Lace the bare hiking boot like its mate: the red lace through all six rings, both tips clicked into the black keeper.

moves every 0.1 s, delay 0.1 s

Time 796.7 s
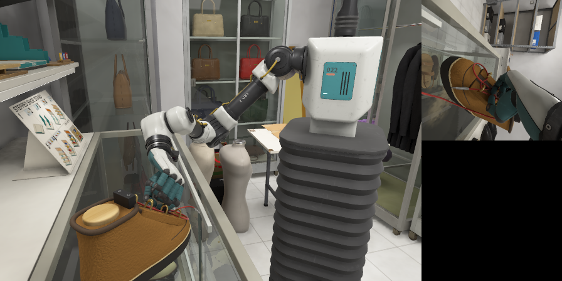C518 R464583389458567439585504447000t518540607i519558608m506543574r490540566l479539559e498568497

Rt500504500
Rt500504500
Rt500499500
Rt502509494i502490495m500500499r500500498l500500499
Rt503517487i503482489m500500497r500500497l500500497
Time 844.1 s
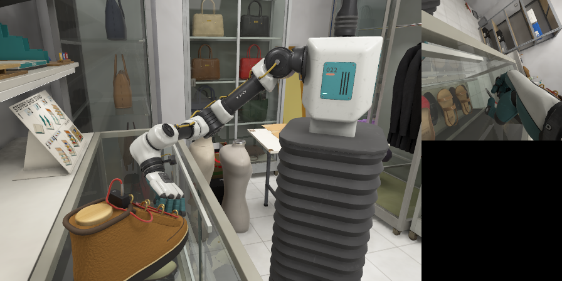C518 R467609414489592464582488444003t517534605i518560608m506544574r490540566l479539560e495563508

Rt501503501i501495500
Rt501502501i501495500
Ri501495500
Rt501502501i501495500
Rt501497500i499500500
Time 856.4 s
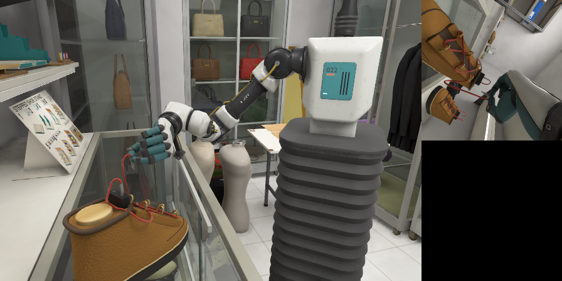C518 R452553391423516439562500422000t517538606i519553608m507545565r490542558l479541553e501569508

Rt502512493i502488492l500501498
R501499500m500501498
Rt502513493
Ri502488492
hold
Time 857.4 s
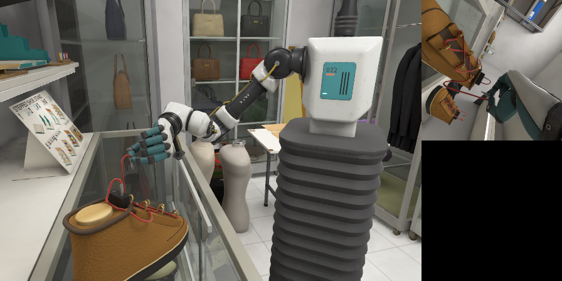C518 R452553390423516438563500422000t517538607i519553609m507545563r490543556l478542551e501569508

R495494480496487501500
R493493477495485501500t503514491i503486490
R493493477496485501500t503517490i504484488
R494493478496486501500t503519488i504482486
R496494478496485501500t504522485i505479483
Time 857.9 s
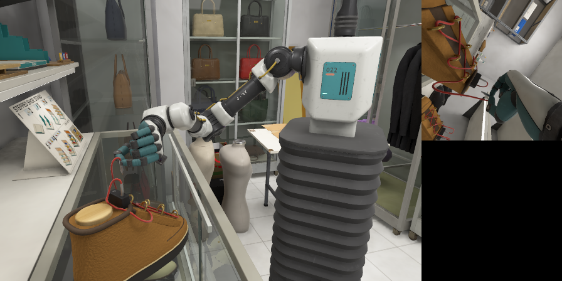C518 R449551379439510421579496439000t517538607i519553609m507545563r490543556l478542551e494563501

R498497478496484501500t505524483i506478481
R500500480497484501500t505525482i506477480
R503505484498486500500
R505505490499490500500t504523483i505478481r499500499
R504502496t503519487i504481485m500500499r499501498l500501499
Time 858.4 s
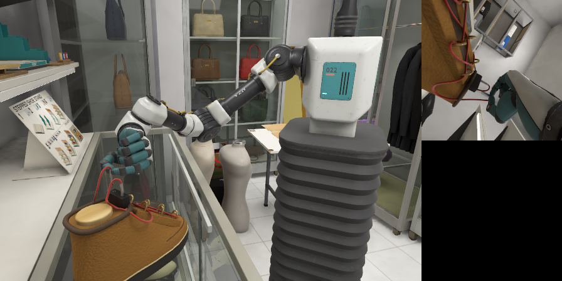C518 R449553370460505408592495460000t517539607i519553609m507545563r490543556l478542551e491560488

Rt503515491i504485489m500500498
Rt502513493i503487491m500500499
hold
Rm500500501r500500501l500499501
hold
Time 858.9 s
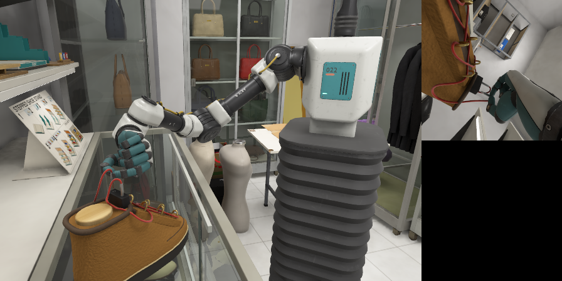C518 R449553370461505408592495460000t517538607i519553609m507545562r490544555l478542550e491560487

hold
R502498500
hold
hold
hold
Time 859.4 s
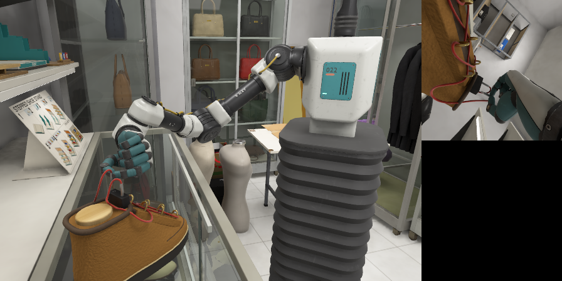C518 R449553370461505408592495460000t517538607i519553609m507545562r490544556l478542551e491560487

hold
R502501501500500499500
R502503501500500497500
R502504500
R501502500
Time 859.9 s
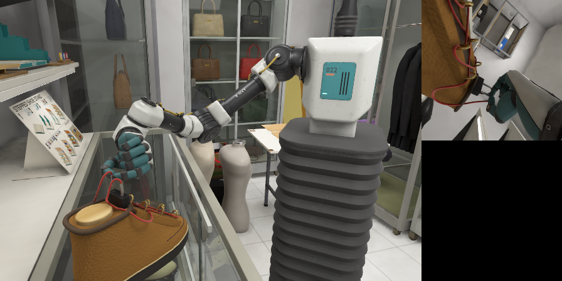C518 R450555370461506408591492460000t517538607i519553609m507545562r490544556l478542551e492560487

R501502500
R501502501
Rt503515491i504485489
R501502500t503518489i504482487
R501502500t504520486i505481484
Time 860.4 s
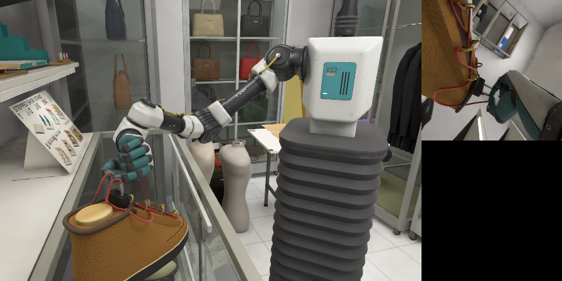C518 R450555370461506408592492460000t516539607i519553609m507545562r490544556l478542551e492560487

Rt504522484i505479482
Rt505524482i506477480
R501502500500500499500t505525481i506476479
R501504500500500497500
R500504500499500496500
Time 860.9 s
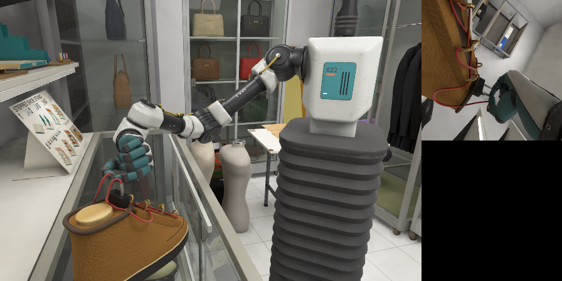C518 R450555370461506408591491461000t516539607i519553609m507545562r490544556l478542551e492560487

hold
hold
hold
R501501500
R501499500501500500500
R501498500502500502500
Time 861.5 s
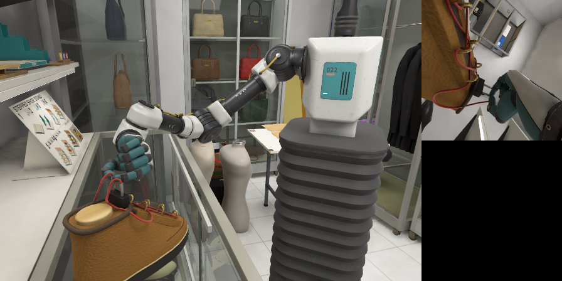C518 R449555370461507408591489461000t516539607i519553610m507545562r490544556l478542551e492560487

R502498500503500504500
R502499500504500505500
R502501500504500505500t505521485i505478482
R502502500t504517488i504482486m500500499r500501498l500501499
R502502501501500502500t503514491i503485489
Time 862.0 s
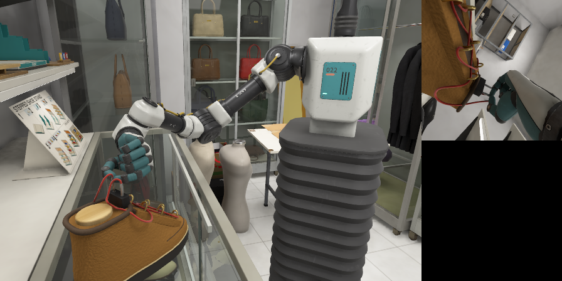C518 R450555370461509408592497460000t516539607i519553609m507545562r490544555l477542551e492561487

R501502501t504516489i504483487r500500499
Rt504518487i504481485m500500501r500499501l501500501
Rt505521486i505479483
R501501500t505523483i506477480l501499501
Rt505525481i506476478
R501502500
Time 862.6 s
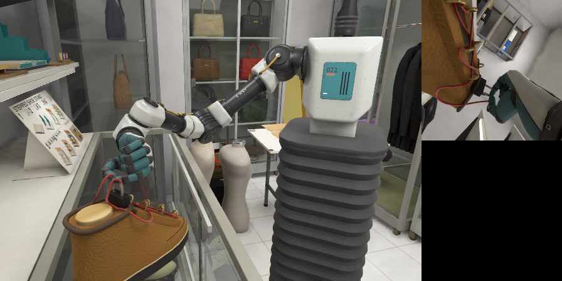C518 R450555370461508409592497460000t516539607i519553610m507545562r490543556l478542551e492561487

R501503500500500499500t506524481
R501504500500500498500
R501505500
R501506500500500499500
R501507500500500498500
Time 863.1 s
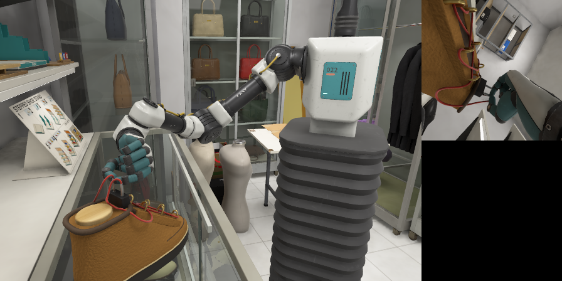C518 R450556370461508408592496460000t516539607i519553610m507545562r490543556l478542551e492561487

R501507500500500498500
hold
hold
hold
hold
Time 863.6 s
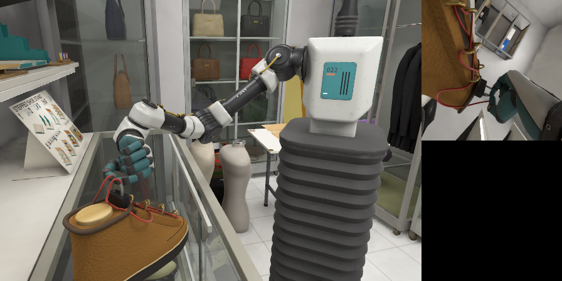C518 R450556370461508408592494460000t515540606i519553610m507545562r490543556l478542551e492561487

hold
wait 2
R500507499500500498500
R500508499499500496500
R500509499499500495500
R500508499499500496500
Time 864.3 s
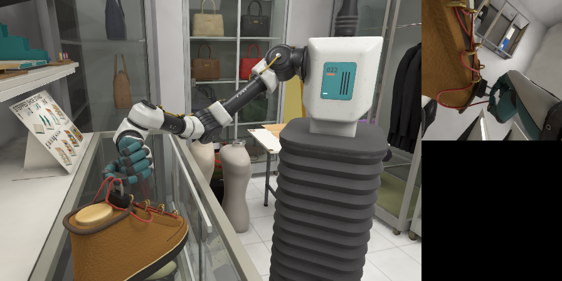C518 R449557370461508408591491460000t515539607i519553610m507545562r490543556l478542551e492561487

R501508499499501496500
R501509499499501496500
R501509499499500497500
R501509499
hold
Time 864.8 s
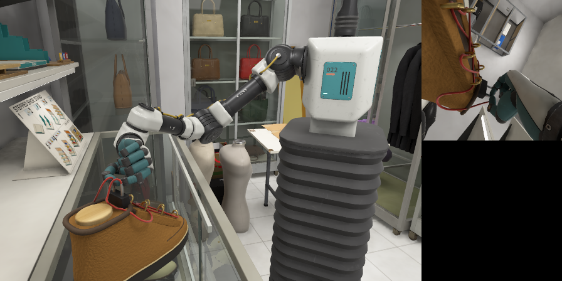C518 R449557370461508408590485460000t515540607i519553610m507545562r490543556l478542551e492561487

R501509499501500499500
hold
R501507499t506521485i505478482
R502504499t505517489i504481486
R503501500t505514491i504484488
R503498500t504512493i503486490
R503496500t504511493i503488491m500499501
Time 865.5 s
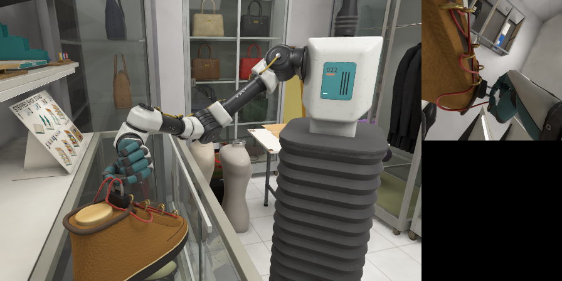C518 R449557370461509408590485460000t515539607i519553610m507545562r490543556l478542551e492561488

Rt503504496i501496494m500498504r500498503l501498502
Rt503497499i500505497m500500506r500497506l500499505
Rt502494501i499508499m500499507r500498509l500498505
Rt502494501i499508500m500500504
R502498501t500496500r500500504l501500502
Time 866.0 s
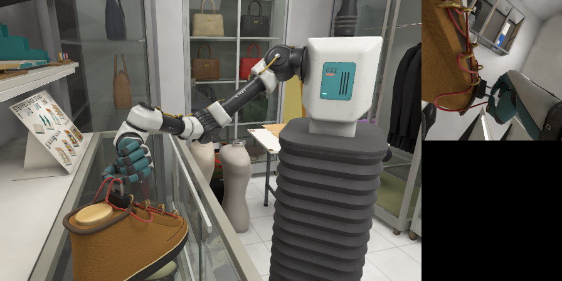C518 R450557370461509408590485460003t518534607i518560608m507544570r490540564l478539556e492561488

Ri500501500m500500502l501500502
hold
R503498505m499500502l500500502
R507498513m499500502
R509492518503500499500t499489501i499511500m500500502
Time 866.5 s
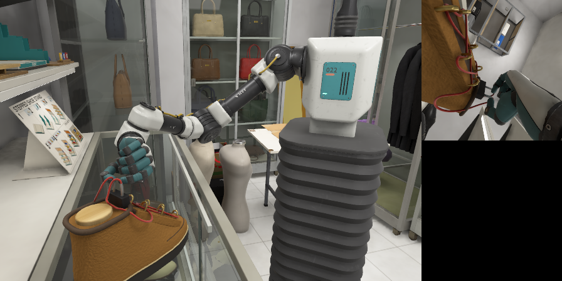C518 R451557373461509408590485460006t518532606i518562608m506543573r490540566l478539559e492560492

R509482518507499497500m500500502
R508471514511498495500t499491501i499509500
R506464510515497493500t499497499
R504461508516497493500t500499499
R504463507516497493500
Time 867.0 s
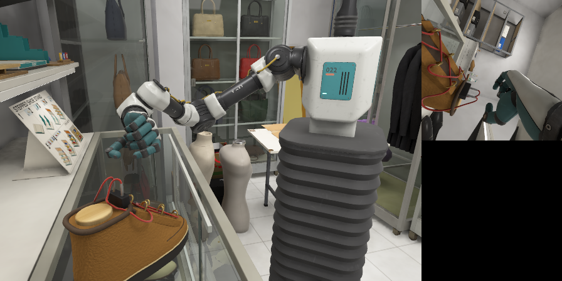C518 R454542380467533412590485460022t517521606i517573608m506543574r490540566l478540559e486552497

R503471506512498494500
R502485503506500497500
R501495501502500499500
hold
R502499500
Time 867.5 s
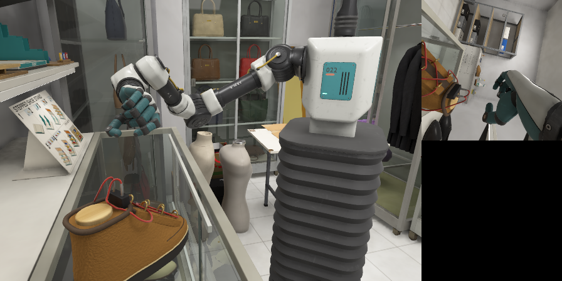C518 R454537381469542415590485460022t517521606i517573608m506544574r490540566l478540559e483549493

hold
hold
R503498500
R503498499
hold
hold
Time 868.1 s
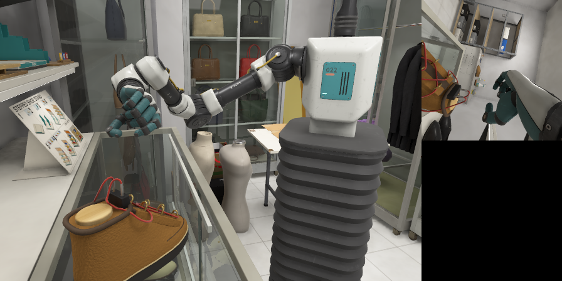C518 R454538381469542415590485460022t517521606i517573608m506544574r490540566l478540559e484549493

hold
hold
hold
hold
hold
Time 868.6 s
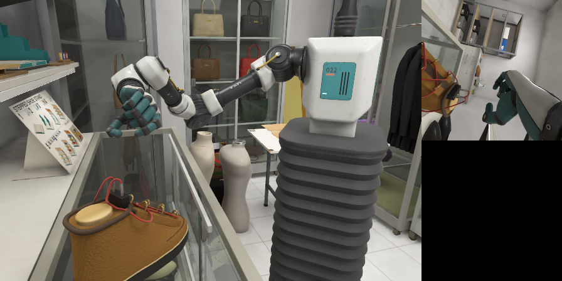C518 R454538381469542415590485460022t517521606i517573608m506544574r490540566l478540559e484549493

hold
hold
hold
hold
hold
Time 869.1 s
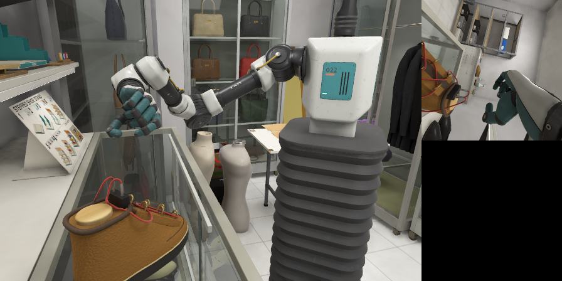C518 R454538381469542415590485460022t517521606i517573608m506544574r490540566l478540559e484549493

done
